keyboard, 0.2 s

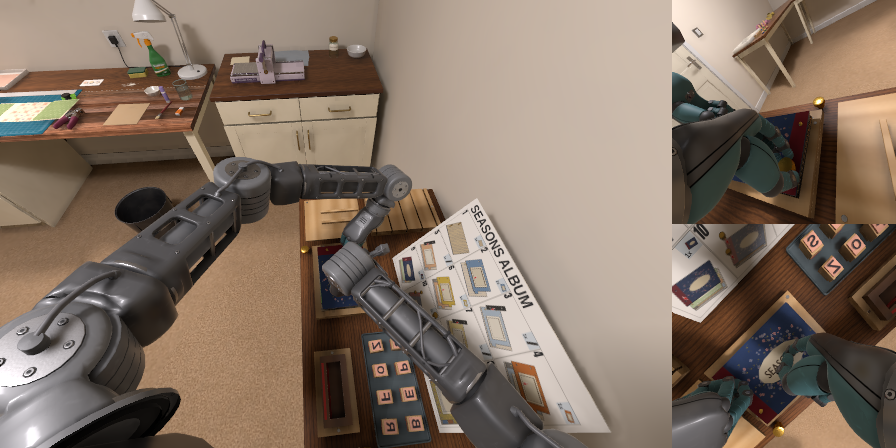R 8 613 307, -23 55 80, 15 84 -53, 0, tips 33 78 94, 29 110 121, 5 40 64, -10 37 58. L 54 656 395, 0 100 0, 74 0 67, 17, tips 20 -32 124, 24 -65 126, 6 -65 125, -10 -41 58. Base. Head 48 55. Camera 685, 0 82 58, 100 0 0

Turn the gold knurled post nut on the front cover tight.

R> index 0 -1 1 L> z5 thumb 0 2 0 index 0 -2 0 middle 0 -1 0
